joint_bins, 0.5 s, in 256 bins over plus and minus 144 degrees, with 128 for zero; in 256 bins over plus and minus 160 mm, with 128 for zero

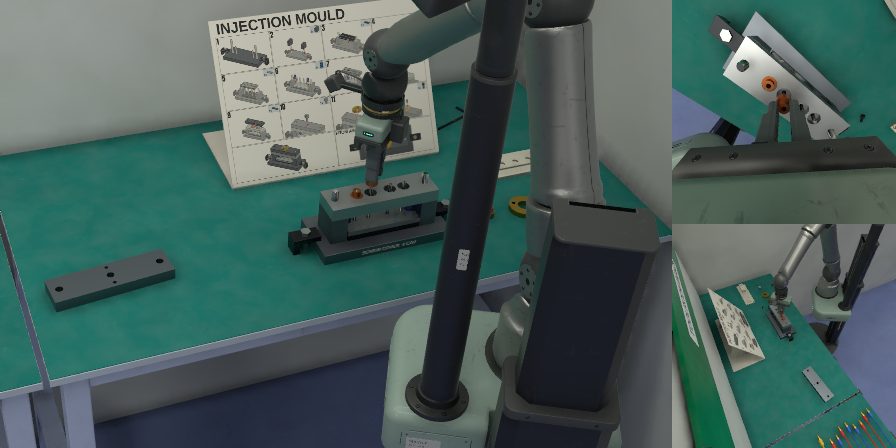R joints -27 15 16 118 -6 47 -28, 357 280 136, 0 0 -100, 96 -27 0, 13. Torso joints 470. Base. Camera -1151 245 1173, 79 5 -61, 11 -99 7

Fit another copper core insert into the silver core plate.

128 130 128 129 127 125 129 0 128 128 128 128
